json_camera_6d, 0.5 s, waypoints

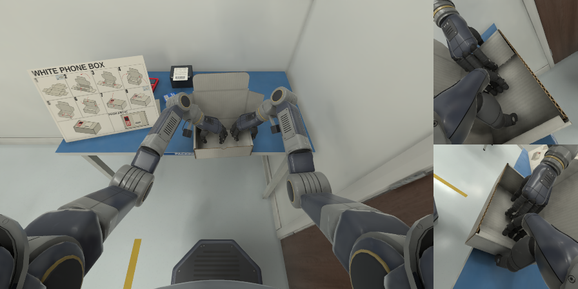R 119 -28 767, 4 57 82, -100 -4 7, 45, tips 16 19 124, 21 77 125, 4 81 125, -13 78 122, -28 75 109. L -16 -16 776, 0 57 82, -100 4 -2, 54, tips 14 -13 124, 21 -81 125, 3 -82 125, -13 -82 121, -28 -84 109. Base. Head 0 55. Camera 1445, 0 -57 -82
{"right": {"position": [0.119, -0.028, 0.767], "rotation": [-0.077, 0.822, -0.564, -0.996, -0.043, 0.073], "gripper": 0.045, "thumb": [0.016, 0.019, 0.124], "index": [0.021, 0.077, 0.125], "middle": [0.004, 0.081, 0.125], "ring": [-0.013, 0.078, 0.122], "little": [-0.028, 0.075, 0.109]}, "left": {"position": [-0.016, -0.016, 0.776], "rotation": [0.047, 0.824, -0.565, -0.999, 0.040, -0.025], "gripper": 0.054, "thumb": [0.014, -0.013, 0.124], "index": [0.021, -0.081, 0.125], "middle": [0.003, -0.082, 0.125], "ring": [-0.013, -0.082, 0.121], "little": [-0.028, -0.084, 0.109]}, "base": [0.000, 0.000, 0.000], "head": [-0.001, 0.959]}

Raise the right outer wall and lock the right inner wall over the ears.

{"right": {"position": [0.127, -0.028, 0.768], "rotation": [-0.123, 0.808, -0.576, -0.992, -0.122, 0.040], "gripper": 0.039, "thumb": [0.015, 0.026, 0.124], "index": [0.021, 0.077, 0.125], "middle": [0.004, 0.081, 0.126], "ring": [-0.013, 0.077, 0.122], "little": [-0.027, 0.072, 0.109]}, "left": {"position": [-0.017, -0.008, 0.783], "rotation": [0.047, 0.819, -0.572, -0.999, 0.036, -0.031], "gripper": 0.054, "thumb": [0.015, -0.013, 0.124], "index": [0.020, -0.083, 0.126], "middle": [0.004, -0.081, 0.125], "ring": [-0.013, -0.083, 0.121], "little": [-0.028, -0.084, 0.109]}, "base": [0.000, 0.000, 0.000], "head": [-0.001, 0.959]}
